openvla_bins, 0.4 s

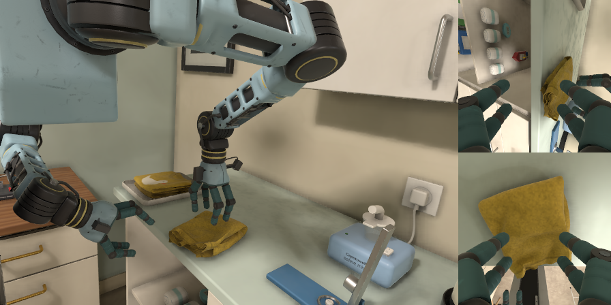R -48 149 748, -7 97 25, 64 23 -73, 63, tips 19 -40 131, 19 40 131, -19 40 131, -19 -40 131. L -218 190 697, 60 46 66, 49 -86 15, 64, tips 19 40 131, 19 -40 131, -19 -40 131, -19 40 131. Base. Camera 1288, 8 -97 -25

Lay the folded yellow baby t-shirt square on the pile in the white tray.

127 133 133 131 106 122 146 128 128 128 128 128 128 128 128 128 128 128 128 127 132 123 138 133 114 147 128 128 128 128 128 128 128 128 128 128 128 128 128 128 128
